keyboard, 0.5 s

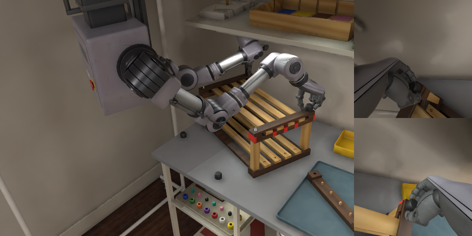R 430 692 1087, 0 100 0, 98 0 21, 31, tips 15 25 124, 22 70 125, 5 71 125, -12 41 56, -27 39 51. L 271 693 1447, 0 100 -1, -13 -1 -99, 31, tips 15 -25 124, 22 -69 125, 5 -71 125, -12 -41 57, -27 -39 52. Base. Camera 924, -6 54 84, 99 11 0

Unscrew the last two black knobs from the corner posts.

R> d2 e58 z3 thumb 0 -1 0 middle 0 -1 0 ring 0 -1 8 little 0 -1 7 L> a2 s1 e58 z2 thumb 0 1 0 index 0 -1 0 middle 0 1 0 ring 0 1 7 little 0 0 5
